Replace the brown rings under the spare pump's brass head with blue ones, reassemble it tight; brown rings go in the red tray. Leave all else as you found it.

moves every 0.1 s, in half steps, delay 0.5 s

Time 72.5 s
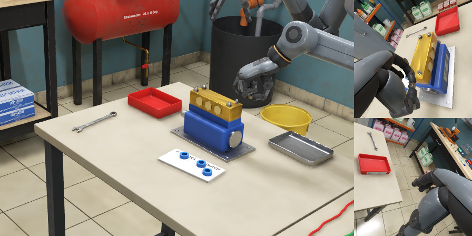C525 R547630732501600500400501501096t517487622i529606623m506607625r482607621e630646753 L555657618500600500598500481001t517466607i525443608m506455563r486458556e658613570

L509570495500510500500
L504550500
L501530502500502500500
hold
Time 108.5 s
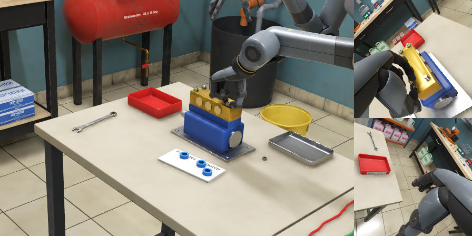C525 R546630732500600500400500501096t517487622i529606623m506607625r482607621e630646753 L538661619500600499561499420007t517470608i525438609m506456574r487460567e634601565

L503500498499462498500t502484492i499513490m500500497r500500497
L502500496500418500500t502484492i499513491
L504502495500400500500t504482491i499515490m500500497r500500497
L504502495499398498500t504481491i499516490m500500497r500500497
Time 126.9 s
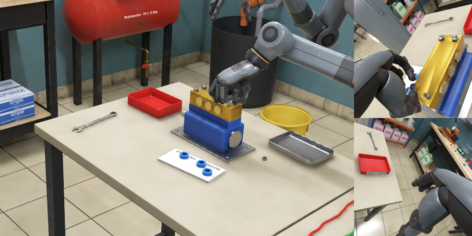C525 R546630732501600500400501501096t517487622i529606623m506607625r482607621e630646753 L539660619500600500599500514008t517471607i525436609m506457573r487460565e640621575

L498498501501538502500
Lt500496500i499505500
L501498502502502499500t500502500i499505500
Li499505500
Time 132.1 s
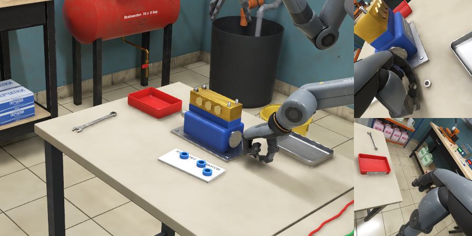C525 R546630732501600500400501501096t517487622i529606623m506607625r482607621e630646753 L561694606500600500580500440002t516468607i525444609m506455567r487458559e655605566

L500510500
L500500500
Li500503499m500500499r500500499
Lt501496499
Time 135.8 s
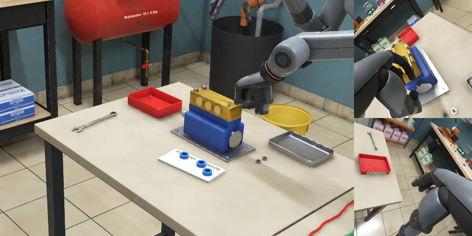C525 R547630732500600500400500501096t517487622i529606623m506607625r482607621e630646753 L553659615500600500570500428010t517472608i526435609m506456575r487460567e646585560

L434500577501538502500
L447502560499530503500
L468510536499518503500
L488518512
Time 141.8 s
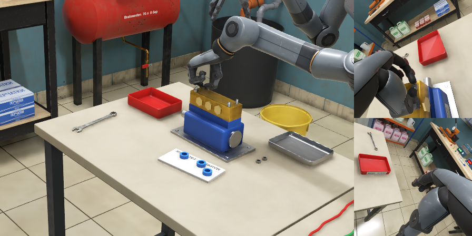C525 R546630732501600500400501501096t517487622i529606623m506607625r482607621e630646753 L522661647501600500594499467001t517466607i525443609m506456567r487459559e615618581

L497500499500578500500t501505500i501495500m500500501r500500501
L497498499500598500500t501503500m500500504r500500504
L498500501502602499500m500500505r500500505
L497498502503602501500m500500505r500500505
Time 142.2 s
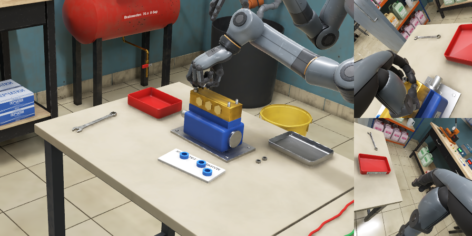C525 R546630732501600500400501501096t517487622i529606623m506607625r482607621e630646753 L523661647500600500596500528001t516467607i525442609m506456568r487459560e613628593

L497498502503602501500t500498500i500503500r500500504
L498498504502602499500t500495500i499505500m500500502r500500502
L498498504502602499500
L499496503503602501500i499505500
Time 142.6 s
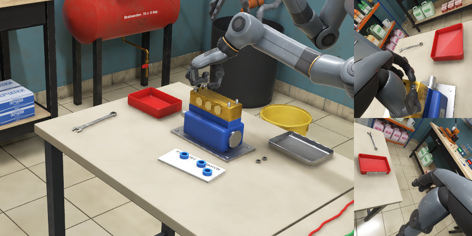C525 R547630732501600500400501501096t517487622i529606623m506607625r482607621e630646753 L523661648501600499599499483008t517471607i525438609m506456569r487460561e615622585

L500496504504596500500t500503500i499505500
L500498504503562498500t501499499i500504498
L501498502502518499500t501491496i499509494m500500497r500500497
L501500497500462500500t502483492i499513490
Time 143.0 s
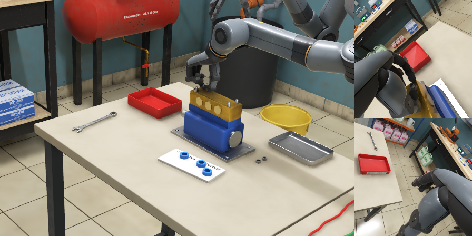C525 R546630732500600500400500501096t517487622i529606623m506607625r482607621e630646753 L522661648501600499560498420006t517470607i525439609m506456574r487460567e609608578

L501500495497420499500m500500497r500500497
L501500495500404500500t503485493i499513492m500500497r500500497
L501500497500402500500t505483492i499516490m500500497r500500497
L501500497500402500500t506482491i499517489m500500497r500500497e548536490
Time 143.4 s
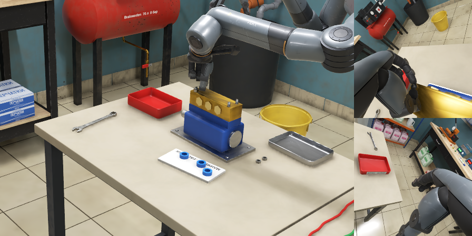C525 R546630732501600500400501501096t517487622i529606623m506607625r482607621e630646753 L522661649500600500501500400003t517469607i525443609m506456575r487460567e598605585

L503500498500400500500m500500497r500500497
L503500498501398502500t507482490m500500497
L504500500499398503500t506486492i499514491
L505500501498398501500t502494497i499505497m500500501r500500501
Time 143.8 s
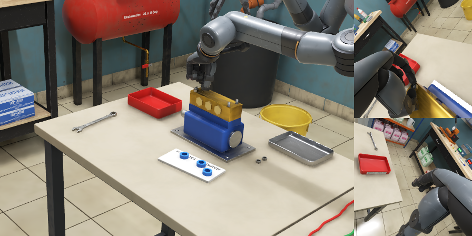C525 R547630732501600500400501501096t517487622i529606623m506607625r482607621e630646753 L522661648500600499546499411001t515467607i525443609m506456571r487460563e606606579

L505500501500402500500t500501500i500499500m500500502
L504500502500434500500
L504500502500474500500t500503500i500498500
Lt500504500i500497500
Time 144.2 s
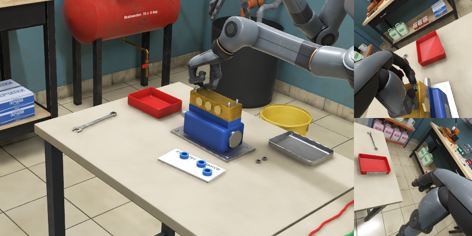C525 R546630732501600500400501501096t517487622i529606623m506607625r482607621e630646753 L522661648501600500590499456000t514466608i525444609m506456568r487460560e614616580

Lt500506500i500493500m500500501r500500501
Lt502503500m500500503r500500503
Lt503501500m500500505r500500505
Li500499500
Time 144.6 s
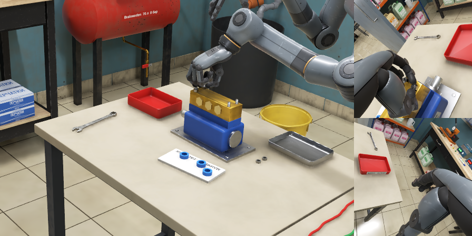C525 R546630732501600500400501501096t517487622i529606623m506607625r482607621e629646753 L523661648500600500596499529001t514467607i525443609m506456568r487460560e612627592

Lm500500503r500500503
L498500501500518500500t501500500r500500502
L497500502500558500500m500500501e513468455
L497500499500588500500m500500501
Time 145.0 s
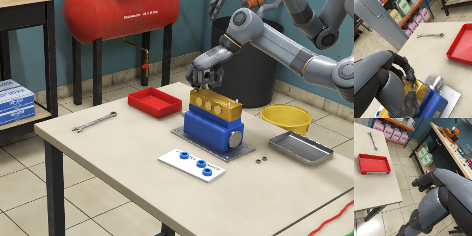C525 R546630732501600500400501501096t517487622i529606623m506607625r482607621e630646753 L524661647500600500595499531009t514472607i525437609m506456570r487460561e612627592

L499500498501600502500
L498500501503602501500
L497500502502602499500
L497498502502600499500t500496500i499505500
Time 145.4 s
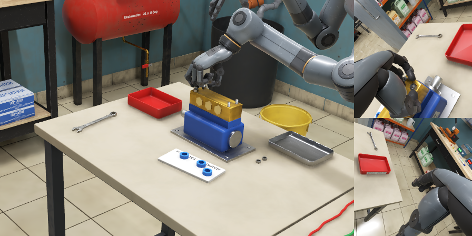C525 R546630732501600500400501501096t517487622i529606623m506607625r482607621e630646753 L523661648501600500597499526009t517471607i526436609m506456574r487460566e612626591

L497498502503598501500
L498496504503598501500t500496500i499505500
L500496504502600499500t500501500i499505500
L500496504502588499500i500501499
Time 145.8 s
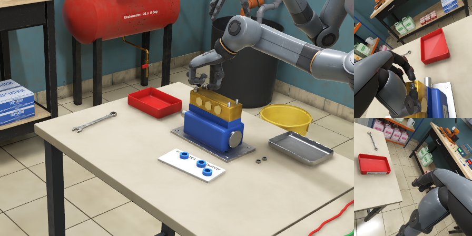C525 R547630732500600500400500501096t517487622i529606623m506607625r482607621e630646753 L523661648501600499590499457009t517471607i526436609m506456575r487460567e613614579

L500498504502550499500t501494497i499507496m500500498r500500498
L500500500502500499500t502486493i499512491m500500497r500500497
L501500497500446500500t503483493i499514492
L501500495497412499500t503483492i499515491m500500497r500500497
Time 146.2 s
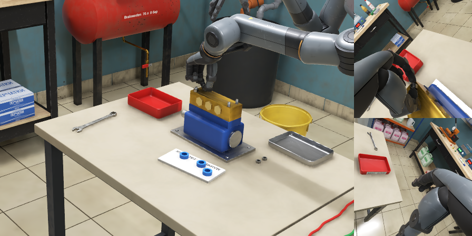C525 R546630732500600500400500501096t517487622i529606623m506607625r482607621e630646753 L522661648500600499539499408003t517468607i525441609m506456575r487460567e604604579

L502500496500402500500t503482491i499516490m500500497r500500497
L503502498500404500500m500500497
L503502498500404500500m500500497r500500497e544542495
L504502500500402500500m500500497
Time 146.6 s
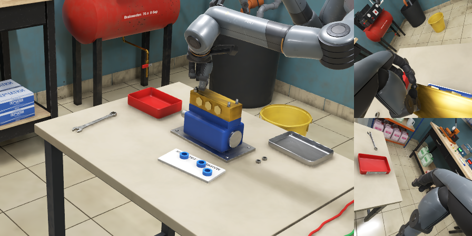C525 R546630732501600500400501501096t517487622i529606623m506607625r482607621e630646753 L522661649500600500503500400002t517468607i525443608m506456573r487460565e598604584

L504500500501400502500
L504500500501400502500t504487494i499512493r500500499
L504500500500398500500t502496498i500504498m500500501r500500501
L504500502500406500500t500501500i500499500
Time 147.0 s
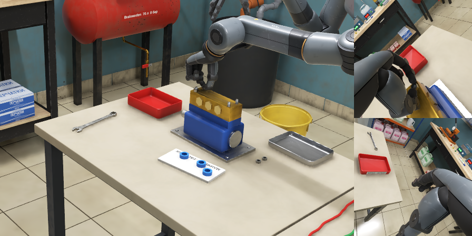C525 R546630732501600500400501501096t517487622i529606623m506607625r482607621e630646753 L522661648500600499565499424001t516467608i525443609m506456570r487460561e608604577

L504500502498442501500t500502500
L502500503498488501500t500503500i500497500
L498502501499542498500t500504500i500497500e508476467
L497502499499582498500t501504500i501495500m500500502r500500501
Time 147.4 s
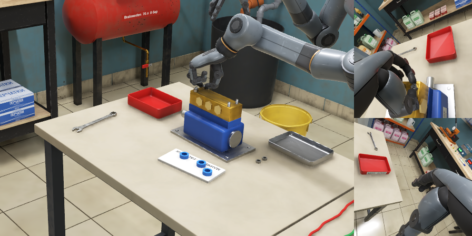C525 R546630732501600500400501501096t517487622i529606623m506607625r482607621e630646753 L523661647500600500597500478001t515467608i525443609m506456567r487460559e613618582

L497500499502598499500t501502500m500500504r500500504
L498498501503602501500t501500500m500500505r500500505
L497498502503600501500m500500504
L497498502502598499500t501498500i500503500m500500503r500500503
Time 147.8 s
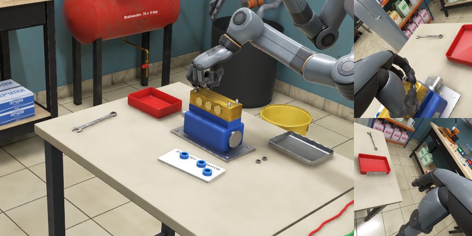C525 R546630732501600500400501501096t517487622i529606623m506607625r482607621e630646753 L523661648500600500596500529004t515469608i525442609m506456568r487460560e611625590

L497498502502598499500t501495500i500505500m500500502
L498498501503598501500
L499498503503598501500i499505500
L500496507503596501500t500503500i499505500
